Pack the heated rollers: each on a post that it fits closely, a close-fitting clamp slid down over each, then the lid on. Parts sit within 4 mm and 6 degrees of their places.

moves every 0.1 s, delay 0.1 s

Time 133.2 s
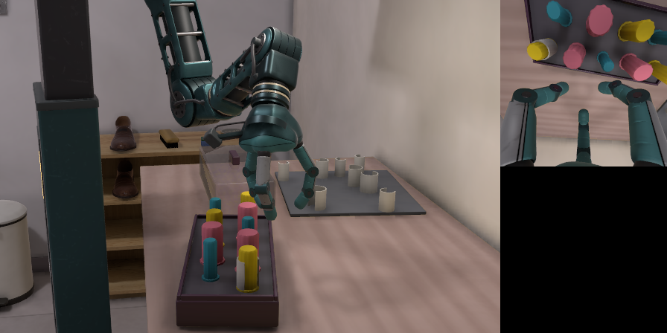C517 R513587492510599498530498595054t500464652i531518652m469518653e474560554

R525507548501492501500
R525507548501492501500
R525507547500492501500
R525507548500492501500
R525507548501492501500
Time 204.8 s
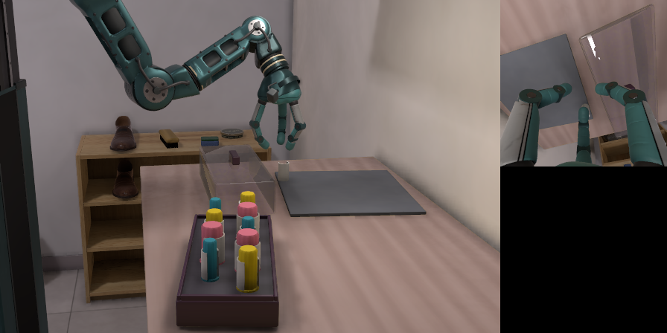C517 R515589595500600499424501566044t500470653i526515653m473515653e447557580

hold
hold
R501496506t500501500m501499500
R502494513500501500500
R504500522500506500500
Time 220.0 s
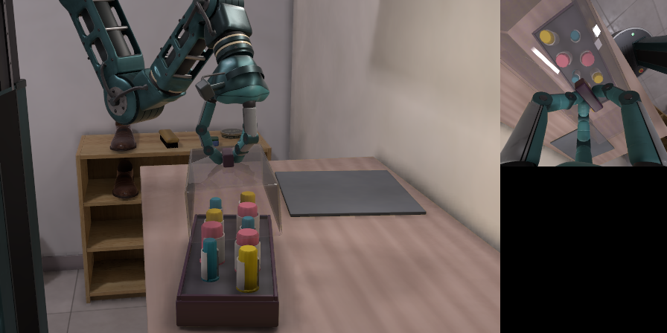C517 R493570495496600500450498586011t500491646i520512652m492504647e446555539

hold
hold
R501500499502502502500
R503500499504504505500
R503499498505504506500
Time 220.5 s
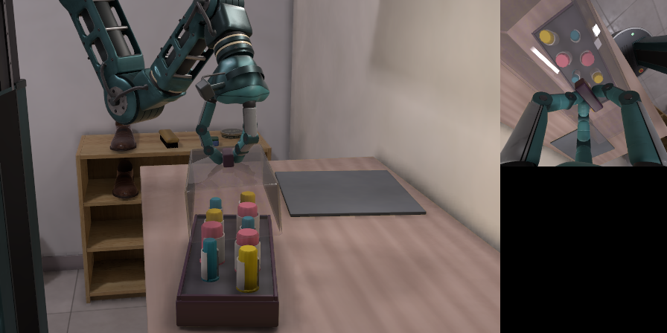C517 R493570495494600502451495587011t500491646i520512652m492504647e448553538

R503499499505504505500
R502500499
hold
hold
R499498501500500500500
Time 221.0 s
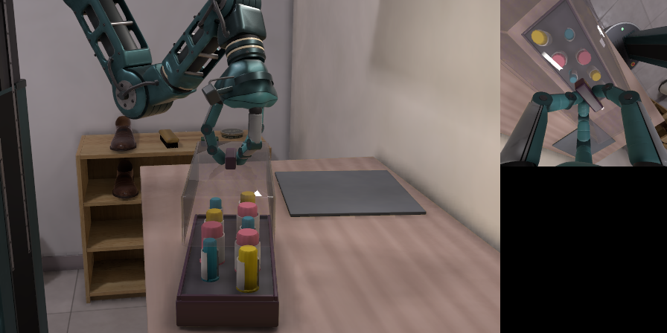C517 R495570494489599508456488589011t500492646i520512652m492504647e451551536

hold
R500500500
R499505499499500497500
R498511500498501495500
R498520500
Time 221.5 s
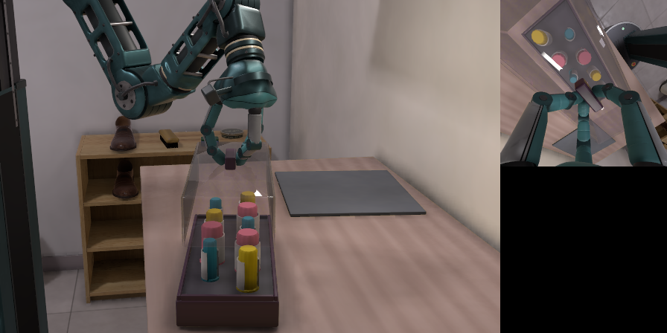C517 R494572494491599507456490589011t500492646i520512652m492504647e448553538

R499527500499500499500
R500527500
R500521501
R500511501
hold
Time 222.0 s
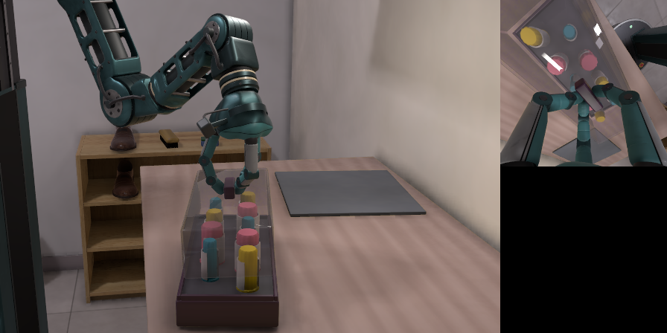C517 R494584494493600506456491589011t500492646i520512652m492504647e443557541

hold
hold
hold
R500498499
hold
hold
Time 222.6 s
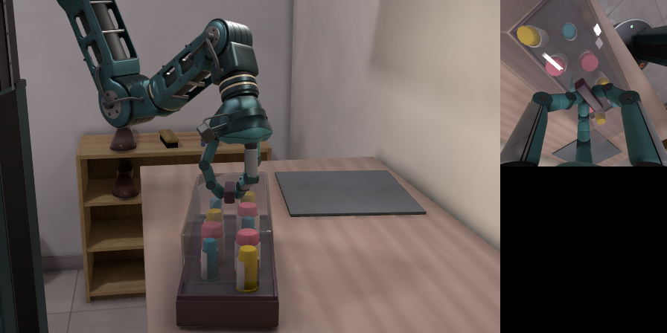C517 R494584494493600506456492589011t500492646i520512652m492504647e443556541

hold
R499505500
R499511501501500499500
R499509501
R499504501500500500500
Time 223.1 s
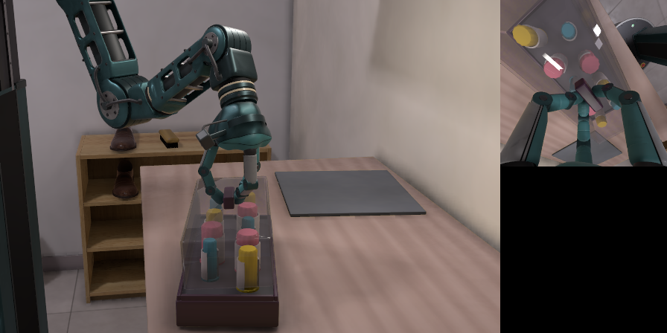C517 R494588494494600507456491589011t500492646i520512652m492504647e442557542

R498501502
R498500503
R498499503
R498499502
R499501501500500501500
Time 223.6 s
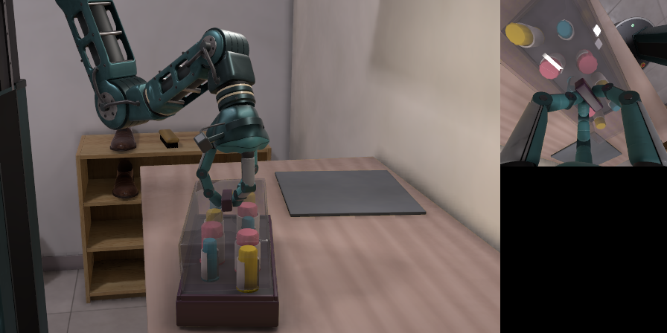C517 R493588495494600507456491589011t500492646i520512652m492504647e441558543

R501503500501500502500
R503504499502500503500
R503504499502500503500
R502504499501500502500
R502503499500500502500
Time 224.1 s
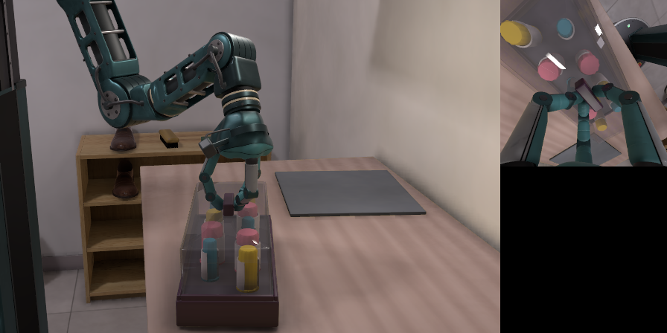C517 R494590495490599509456488589011t500492646i520512652m493504647e443557542

hold
R500502500
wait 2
Rt500510494i467481478m518490486
Rt500502498i476486486m510495493
R500501500t500487504i493496496m493504502
R500499500t500477506i507504500m480512505
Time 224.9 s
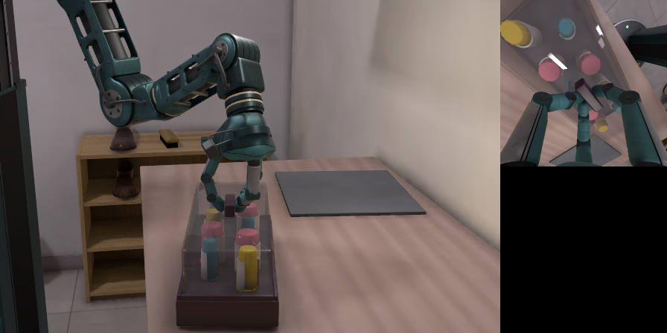C517 R494591495489599508456487589011t500491646i521512652m493504647e444556541

R500491500t500475506i509505500m477513506
R500481500t500477505i510506501m481511504
R500470500t500490502i505503501m492505502
R500463500t500499500m498501500
R500467500t500504500i499500500
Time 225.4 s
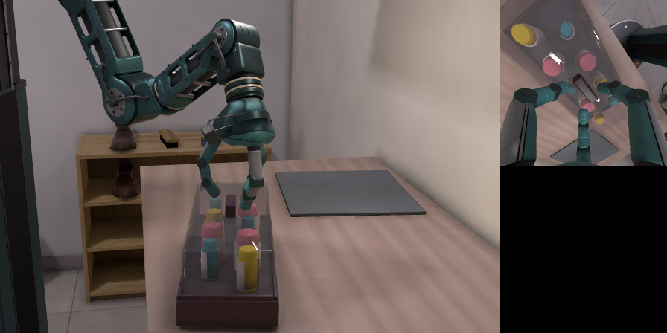C517 R494581495489599508456488589054t500463653i530517653m470517653e447554539

R500478500m501499500
R500489500t500502500
hold
hold
hold
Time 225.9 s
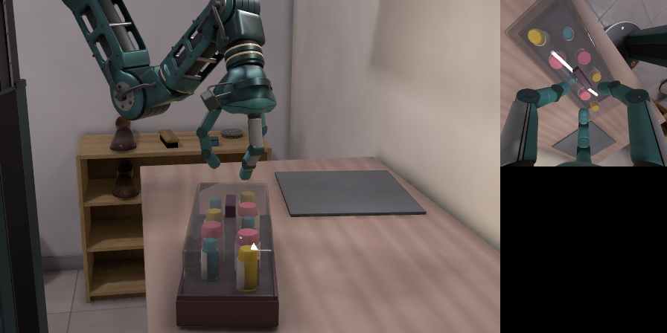C517 R494572495489599509456487589051t500467653i529517652m471517653e450552537

hold
hold
hold
hold
hold
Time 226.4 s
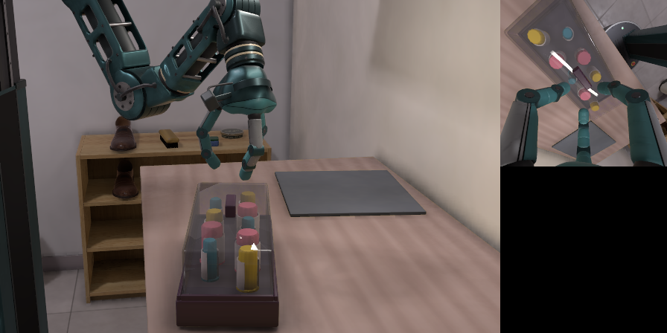C517 R494572495489599509456487589050t500467653i529517652m471517653e450552537

hold
hold
hold
hold
hold
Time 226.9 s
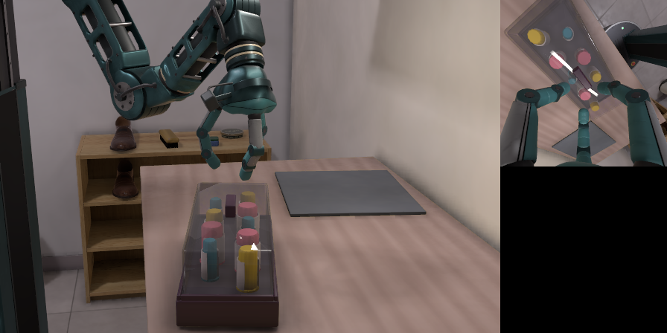C517 R494572495489599509456487589050t500467653i529517652m471517653e450552537

done
